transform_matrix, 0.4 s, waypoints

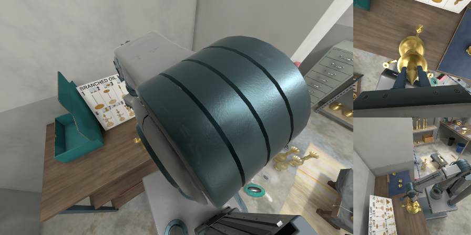R 370 103 270, 0 0 -100, 50 -87 0, 26. Base. Head -25 52. Camera -8 118 679, 56 -26 -79, -42 -91 0
matrix: 0.868 0.496 -0.001 0.370 0.496 -0.868 0.000 0.103 -0.001 0.000 -1.000 0.270; gripper: 0.026
base: 0.000 0.000 0.000
head: -0.434 0.907

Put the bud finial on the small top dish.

matrix: 0.868 0.496 -0.001 0.370 0.496 -0.868 -0.001 0.103 -0.001 0.000 -1.000 0.270; gripper: 0.036
